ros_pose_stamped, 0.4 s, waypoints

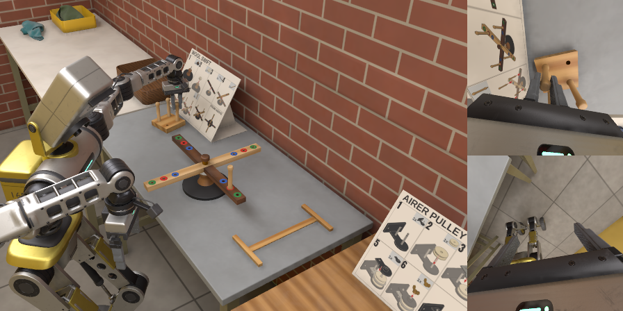R 322 -297 285, 0 0 -100, 0 -100 0, 110. L 216 760 98, 0 0 -100, -90 -44 0, 19. Base. Camera 645 -1078 1093, -8 83 -56, 100 10 1
right_pose: {position: {x: 0.3216, y: -0.2969, z: 0.2846}, orientation: {x: -1.000, y: 0.000, z: 0.000, w: 0.000}}
right_gripper: {position: 0.1100}
left_pose: {position: {x: 0.2159, y: 0.7605, z: 0.0981}, orientation: {x: -0.849, y: 0.529, z: -0.001, w: 0.000}}
left_gripper: {position: 0.0192}
base: {forward: 0.0000, left: 0.0000, turn_left: 0.000}

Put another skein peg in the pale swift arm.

right_pose: {position: {x: 0.3223, y: -0.2970, z: 0.2847}, orientation: {x: -1.000, y: 0.000, z: 0.000, w: 0.000}}
left_pose: {position: {x: 0.2176, y: 0.7476, z: 0.1447}, orientation: {x: -0.847, y: 0.531, z: -0.001, w: 0.000}}
left_gripper: {position: 0.0000}
base: {forward: 0.0000, left: -0.0001, turn_left: 0.000}
